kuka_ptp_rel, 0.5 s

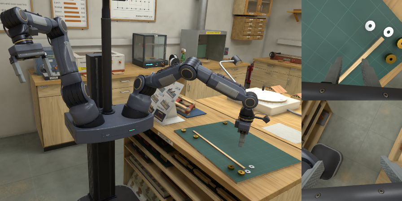R joints 25 -25 -7 95 2 89 -66, 255 -390 440, 35 20 -91, 50 -86 0, 110. L joints 5 59 -49 53 26 69 -8, 577 465 104, 0 -1 -100, 51 -86 0, 36. Torso joints 588. Base. Camera 1236 -487 675, -80 50 -33, 51 86 4

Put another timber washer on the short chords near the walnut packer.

R: PTP_REL {A1 0.00, A2 -0.39, A3 -0.17, A4 0.12, A5 0.00, A6 0.18, A7 -0.18}
L: PTP_REL {A1 -0.19, A2 -0.40, A3 -0.05, A4 0.67, A5 -0.03, A6 -0.31, A7 -0.24}
SET_base({forward 74.2, left 1.0, turn_left 0.00})
